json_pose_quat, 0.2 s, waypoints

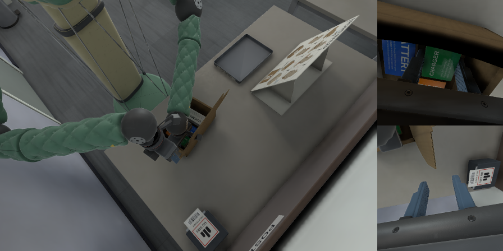R 753 -319 272, 25 1 -97, 97 2 26, 40. L 681 -206 26, 0 0 -100, 1 -100 0, 47. Base. Camera 941 -374 929, -29 25 -93, 80 59 -9
{"right": {"position": [0.753, -0.319, 0.272], "rotation": [0.088, 0.693, 0.710, 0.094], "gripper": 0.040}, "left": {"position": [0.681, -0.206, 0.026], "rotation": [0.000, 1.000, 0.005, -0.002], "gripper": 0.047}, "base": [0.000, 0.000, 0.000]}

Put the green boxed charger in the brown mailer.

{"right": {"rotation": [0.089, 0.694, 0.708, 0.094]}, "left": {"position": [0.682, -0.206, 0.022], "rotation": [-0.002, 1.000, 0.010, 0.003], "gripper": 0.054}}
